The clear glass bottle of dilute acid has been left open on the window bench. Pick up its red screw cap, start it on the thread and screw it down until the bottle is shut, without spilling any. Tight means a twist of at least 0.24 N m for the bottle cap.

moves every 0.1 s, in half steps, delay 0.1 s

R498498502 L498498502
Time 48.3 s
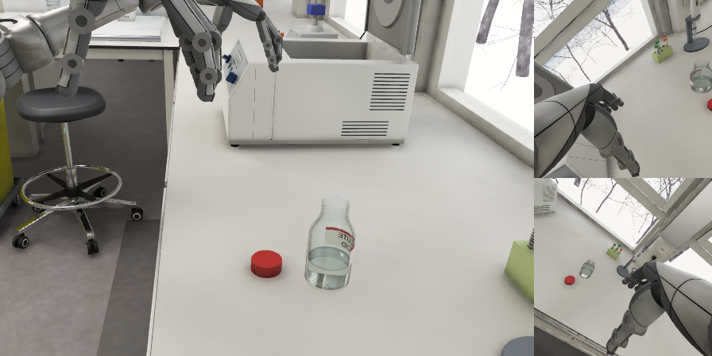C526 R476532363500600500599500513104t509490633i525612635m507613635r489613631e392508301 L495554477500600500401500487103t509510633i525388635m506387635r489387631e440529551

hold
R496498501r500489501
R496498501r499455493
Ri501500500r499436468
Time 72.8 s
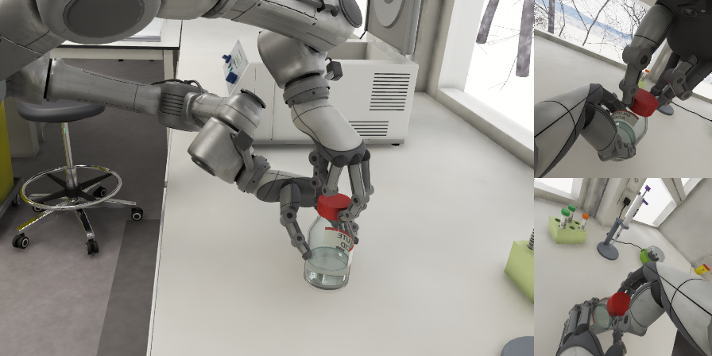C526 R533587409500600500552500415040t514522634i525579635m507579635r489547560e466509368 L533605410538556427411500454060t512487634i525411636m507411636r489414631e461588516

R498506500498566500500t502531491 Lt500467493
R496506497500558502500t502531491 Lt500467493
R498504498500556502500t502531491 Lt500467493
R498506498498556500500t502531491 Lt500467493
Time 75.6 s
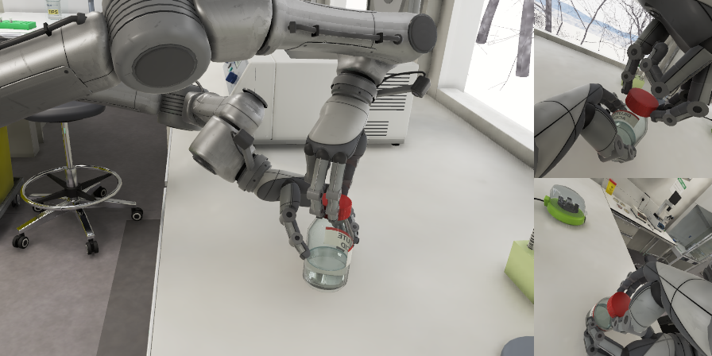C526 R534587409500600500449500414044t514520634i527581636m507581635r489547560e475525386 L533605410537556426411499455064t512490634i526410636m507409636r489413632e461588517

R496490499t499496500i500505500m500505500 Lt499504500i500495500m500495500r500495500
R494472497t499492500i499507499m500509499r500498505 Lt499508500i500491500m500492500r500491500
R489452494t498491500i499510500m500511500e491480509 L492496511t498510501i499489500m499490500r500488500
R479436491t499491500i499509500m500509500r500499506e481460507 L481492530t498509500i499489500m499489500r500488500
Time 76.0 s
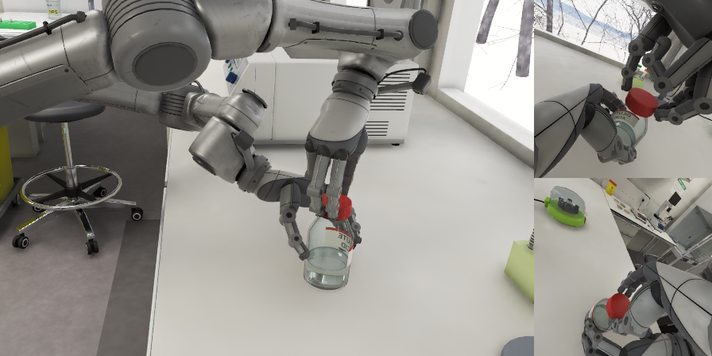C526 R534584409500600500450500414053t513517634i527585636m507586635r489546561e474524386 L533605410537556426411500455072t511493634i526405636m507405636r489408632e461588516

R468432485t499495500m500504500r500499506e475450494 L470486550t499508500i499490500m499490500r500489500
R459438478r500499505e473448478 L461478569i500495500m500494500
R453452473r500499504 L461474571i500500499m500499500
R453466473 L467472562
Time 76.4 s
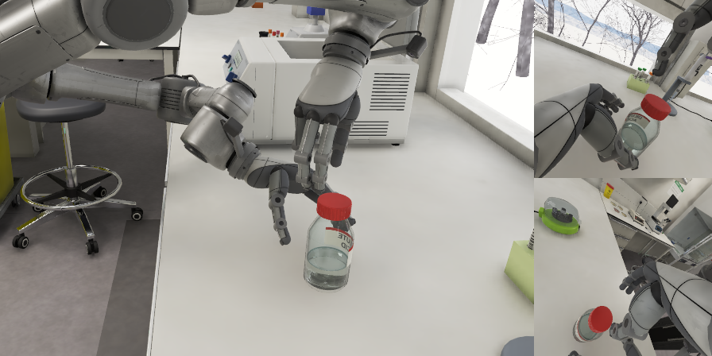C526 R528571406501600500450500414069t512508634i526594636m507594635r489544569e468511383 L527602420538556426411500454096t510504634i525391636m506393636r489394632e458588527

R461480476 L475474547
R470488481 L483478534
R479494489 L489484521
hold
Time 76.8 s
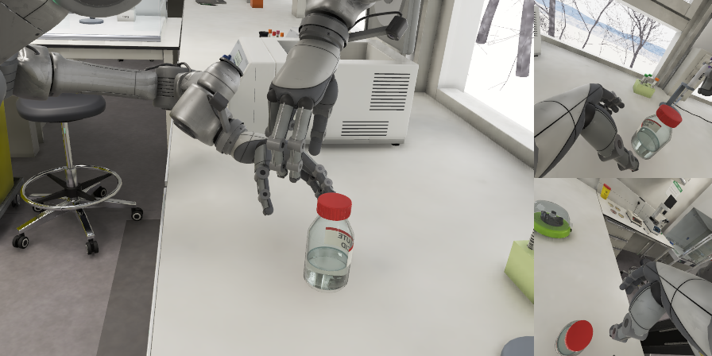C526 R519566401501600500450501414069t512508634i526594636m507594635r489544571e463503375 L522597431538556426411500454095t510505634i525393635m506393636r489393632e454584538

R496498499
hold
hold
hold
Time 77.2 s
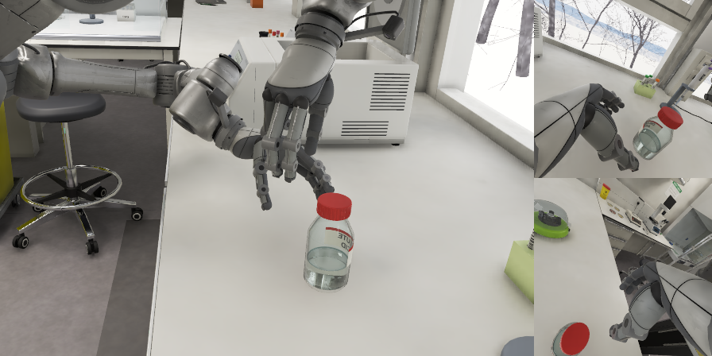C526 R519566400500600500450500414069t512508634i526594636m507594635r489544571e462502374 L522596432537556426411500455095t510505634i525393635m506393636r489393632e453584539

hold
R498498498 L498498498
R499498496
hold
R496498499
hold
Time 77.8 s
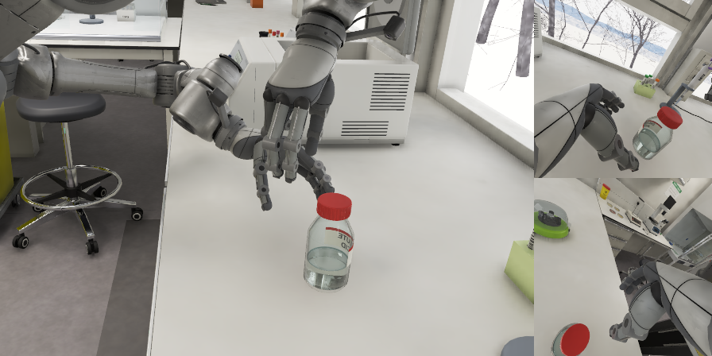C526 R519565400500600500449500414069t512508634i526594636m507594635r489544571e462502374 L522596432537556426411500455095t510505634i525393635m506393636r489393632e454584539

hold
hold
hold
hold
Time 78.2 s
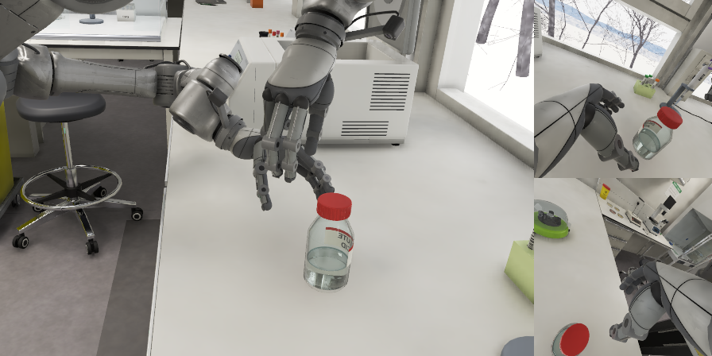C526 R519565400500600500450500414069t512508634i526594636m507594635r489544571e462502374 L522596432537556426411500455095t510505634i525393635m506393636r489393632e454584539

hold
hold
hold
hold
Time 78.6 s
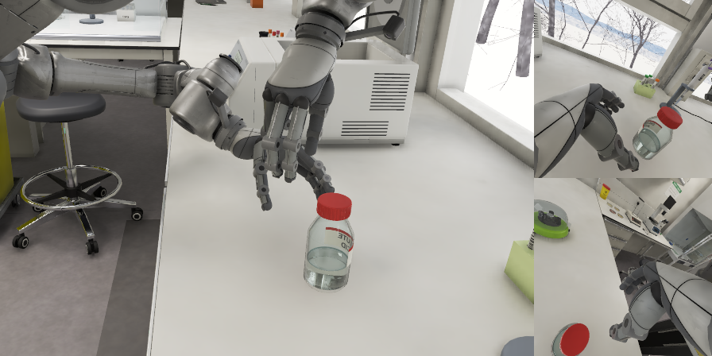C526 R519565400500600500449500414069t512508634i526594636m507594635r489544571e462502374 L522596432537556426411500455095t510505634i525393635m506393636r489393632e454584539

done
